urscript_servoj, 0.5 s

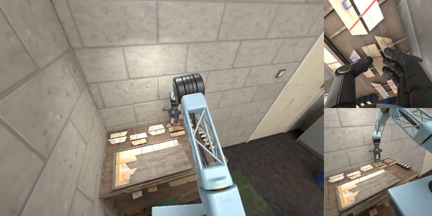R joints -10 52 -11 82 12 50 15, 831 50 80, -4 1 -100, 94 -34 -4, 27, tips 0 -26 176, 30 24 178, 0 24 178, -30 24 178. Torso joints 572. Base. Camera 27 199 886, 79 -4 -61, -5 -100 0
servoj([-0.1786, 0.9052, -0.1887, 1.4250, 0.2110, 0.8717, 0.2614])
rq_move(210)
set_thumb([0.000, -0.026, 0.176])
set_index([0.030, 0.024, 0.178])
set_middle([0.000, 0.024, 0.178])
set_ring([-0.030, 0.024, 0.178])
set_torso([0.572])
set_base([0.000, 0.000, 0.0000])

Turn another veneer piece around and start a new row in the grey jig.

servoj([-0.0860, 0.9698, -0.0615, 1.3078, 0.0728, 0.8688, -0.1974])
set_index([0.030, 0.023, 0.178])
set_middle([0.000, 0.025, 0.178])
